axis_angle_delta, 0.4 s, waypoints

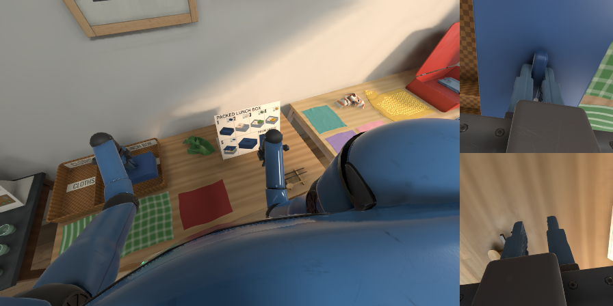R 408 -340 905, 0 0 -100, 100 -9 0, 27. L 627 343 921, -1 0 -100, -100 0 1, 13. Base. Camera 96 -23 1661, 49 -18 -85, -35 -94 0

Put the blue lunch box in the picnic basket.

right position: -0.1 0.0 0.0; rotation: 0.47 -0.88 0.00 0.1
left position: -0.1 0.1 -1.7; rotation: 0.76 -0.39 0.52 0.3; gripper: 0.0
base: 0.0 0.0 0.0
